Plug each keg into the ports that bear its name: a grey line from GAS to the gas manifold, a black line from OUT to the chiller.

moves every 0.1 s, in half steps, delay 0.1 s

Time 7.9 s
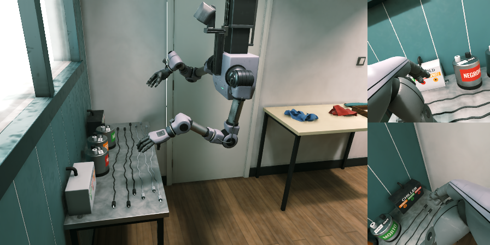C522 R452619713452571449442518580096t515488623i526605624m505606625r484606622l460602603e523617782 L460668573456588517583533545096t515512623i526395624m505394625r484394622l460398603e570667603

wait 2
Lr501511501l500502501
Lr504542494l505524507
Lr505563467l511553495
Lr503549448l512559467
Lr501520458l507536454
Lr500503480l501509467
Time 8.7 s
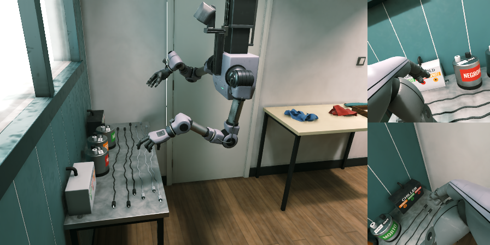C522 R452619713452571449442518580096t515488623i526605624m505606625r484606622l460602603e523617782 L460668573456588517583533545096t515512623i526395624m505394625r489460580l473461585e570667603

Lr500501493l499498486
Lr500500495l500499494
R500496500 L500496500
R500484500e500484500 L500484500e500484500
R500466500e500466500 L500466500e500466500
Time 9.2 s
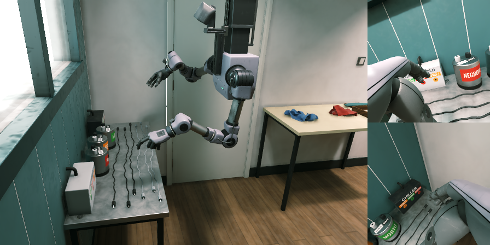C522 R452618713452571449442518580096t515488623i526605624m505606625r484606622l460602603e522616782 L460668573456588517583533545096t515512623i526395624m505394625r489460566l473462560e570666603

R500452500e498454499 L500452500e498454499
R500448500e495454497 L500448500e496456500
R500450500e495456497 L500448500e496456500
R500454500e498456499 L500454500e498456499
R500458500e500458500 L500458500e500458500
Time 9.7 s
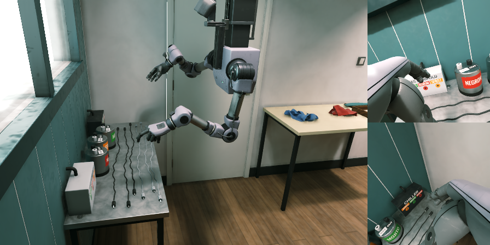C522 R452606713452571449442518580096t515488623i526605624m505606625r484606622l460602603e521605781 L460655573456588517583533545096t515512623i526395624m505394625r489460566l473462560e569655603

R500458500e500458500 L500460500e500458500
R500458500e500458500 L500458500e500458500
R500460500e502458501 L500460500e500458500
R500468500e506460501 L500468500e504458500
R500482500e508470503 L500482500e506468501
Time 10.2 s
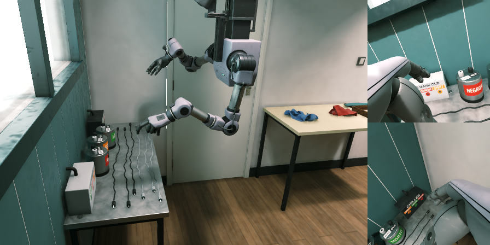C522 R452595713452571449442518580096t515488623i526605624m505606625r484606622l460602603e522594782 L460644573456588517583533545096t515512623i526395624m505394625r489460566l473462560e569644603

hold
hold
hold
hold
L522518483503492492500t500499500i500501500m500501500
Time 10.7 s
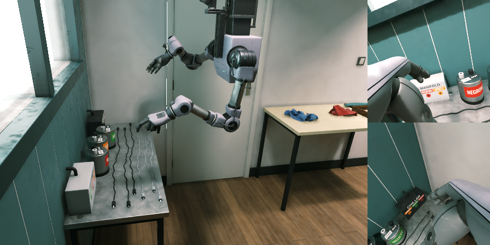C522 R452594713452571449442518580096t515488623i526605624m505606625r484606622l460602603e523592782 L460643573456588517583533545096t515512623i526395624m505394625r489460566l473462560e570642603

L547538466502484485500t500496501i500504501m500504500
L566552451503478480500t500493501i499507501m500508500
R500500500 L572550448503476480500t500491501i499509501m500510500
L573546447501474479500t500490500i499510500m500510500
L578544447499472478500t500490500i499510500m500510500
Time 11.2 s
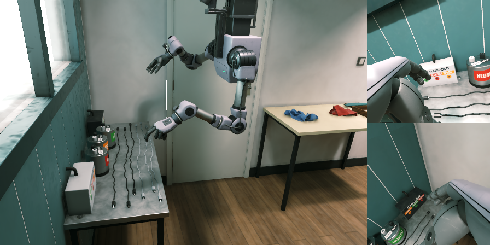C522 R452594713452571449442518579096t515488623i526605624m505606625r484606622l460602603e523592782 L474654563466593513578520559084t515503624i525404626m505403625r489460566l473462560e583642595

L578538447498470480500t500490500i499509500m500510500
L582534445497470482500t500489500i499510500m500511500
L583530443496470483500t500489500i499510500m500511500
L584524444493470484500t500489500i499510500m500511500
L583518446491468487500t500490500m500507500
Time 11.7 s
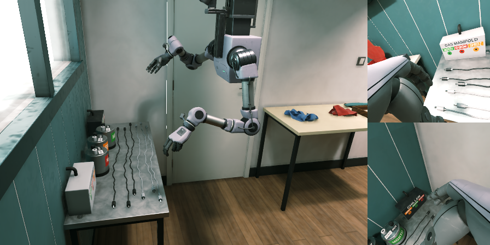C522 R452594713452571449442518579096t515488623i526605624m505606625r484606622l460602603e523592782 L495663548480598504563510577051t515487624i523421626m505420625r489460566l473462560e599639584

L583512446489468488500t500497500i500505500m500505500
L584506444487468490500t500498500i500504500m500504500
L585498442484468492500t500501500m500501500
L583490446482470496500t501488498i499507498m500506498r500500499l500500498
L583484446479470496500t500499500i500501500m500501500r500500501l500500499
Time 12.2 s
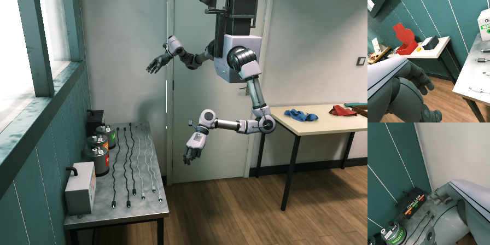C522 R452594713452571449442518579096t515488623i526605624m505606625r484606622l460602603e523592782 L517664533489599488540515591037t515480624i523428626m505428625r489460566l473462560e615629572

L571478450479472499500t500498500i500501500m500501500r500500501
L561476455480476502500t499503501i500497501m500498501l500500501
L549476467481482504500
L540478473483486504500i500499500r500500499
L520488487492492502500
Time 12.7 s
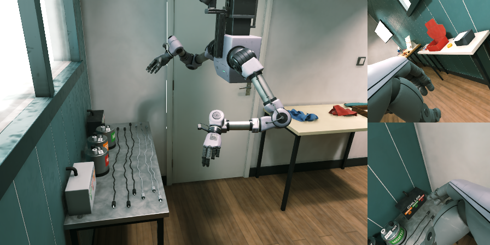C522 R452594713452571449442518579096t515488623i526605624m505606625r484606622l460602603e523592782 L534659521491595469520532593034t515478624i523429626m505429625r489460567l473462559e626617561

hold
L500500500
hold
hold
R500502496498498499500
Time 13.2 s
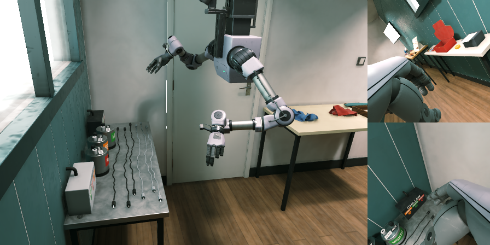C522 R452594713452571449442518580096t515488623i526605624m505606625r484606622l460602603e523592782 L536657520492594467517534592034t515478625i523429625m505429625r489460566l473462560e626616560

R505508484493496496500
R512518470484492492500
R521524452474488489500
R531528439466484483500
R540528424455482477500
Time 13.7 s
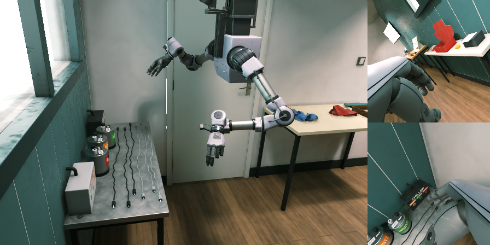C522 R455597705460566437439532572096t515488623i526605624m505606625r484606622l460602603e524596780 L536658520492594467517534592034t515478625i523429626m505429625r489460566l473462560e626616560

R550524413443482471500
R559514405432482465500
R565500406422486459500
R564482413415492452500
R558462423407498442500
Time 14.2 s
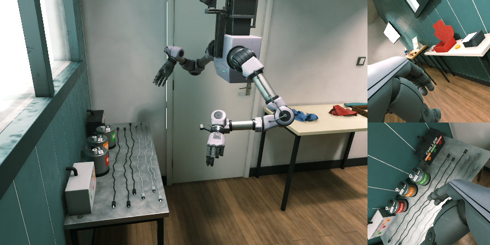C522 R470599682485528405448580531096t515488623i526605624m505606625r484606622l460602603e531605777 L536657520492594467517534592034t515478625i523429625m505429625r489460566l473462560e626616560

R544446440399506432500
R521436466394514424500
R495436497389524414500
R465450530387532406500
R441482564386542399500
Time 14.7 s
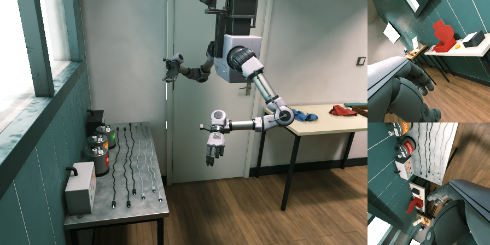C522 R476582673465454418506586449096t515488623i526605624m505606625r484606622l460602603e547618771 L536657520492594467517534592034t515478625i523429626m505429625r489460566l473462560e626616560

R424530596387550390500
R424586618391556385500
R436646632394560379500
R471698633401564379500
R515730623411564381500
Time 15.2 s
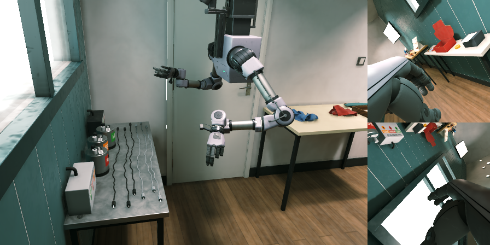C522 R456602703402483495507489401096t515488623i526605624m505606625r484606622l460602603e577627758 L536657520492594467517534592034t515478625i523429626m505429625r489460566l473462560e626616560

R561748602419562384500
R606752580427560386500
R637728552437556397500
R659702528444552404500
R665666508451546415500
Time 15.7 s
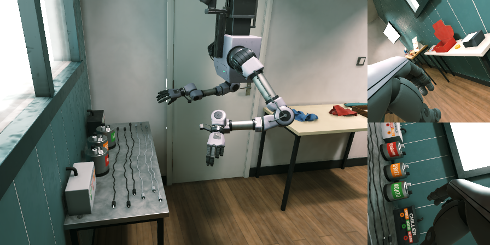C522 R480666725440578520431463438096t515488623i526605624m505606625r484606622l460602603e605623744 L536658520492594467517534592034t515478625i523429625m505429625r489460566l473462560e626616560

R657628494458540427500
R638596487467532439500
R608564485476522455500
R577540487483516466500
R546520491489510479500
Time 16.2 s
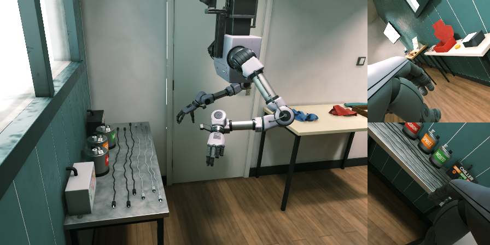C522 R517694722494600502405495471096t515488623i526605624m505606625r484606622l460602603e617616736 L536657520492594467517534592034t515478625i523429626m505429625r489460566l473462560e626616560

R517506496
hold
R499500502
hold
hold
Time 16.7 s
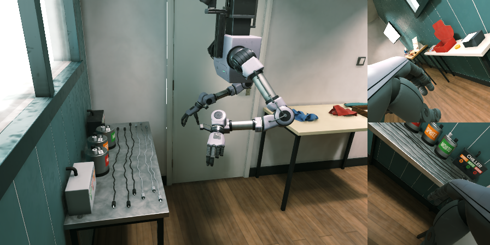C522 R521696721500600498404500474096t515488623i526605624m505606625r484606622l460602603e618615736 L536658520492594467517534592034t515478625i523429626m505429625r489460566l473462560e626616560

B502498496
B505495488
B510492479
B514489470
B518485461
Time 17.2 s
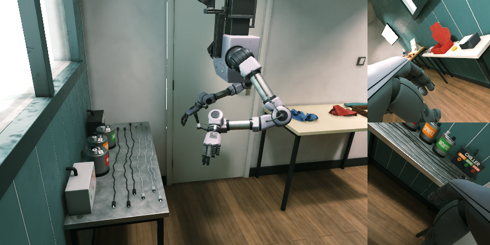C522 R521696725500600499403500477096t515488623i526605624m505606625r484606622l460602603e618615736 L527658524490594467521534592034t515478625i523429626m505429625r489460566l473462560e617616560

B521481453
B525478446
B527476440
B529473434
B532470427
